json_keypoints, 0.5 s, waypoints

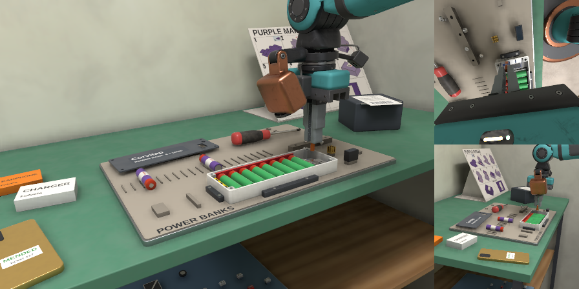R 447 -20 917, 0 0 -100, -100 5 0, 6. Camera 25 431 1106, 82 -47 -32, -51 -86 -5
{"arm": {"points": [446.5, -19.9, 1037.0, 459.7, -20.4, 917.0, 433.5, -19.1, 917.0]}}

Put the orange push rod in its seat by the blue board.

{"arm": {"points": [446.8, -20.2, 1019.0, 456.6, -20.3, 899.0, 436.6, -19.3, 899.0]}}
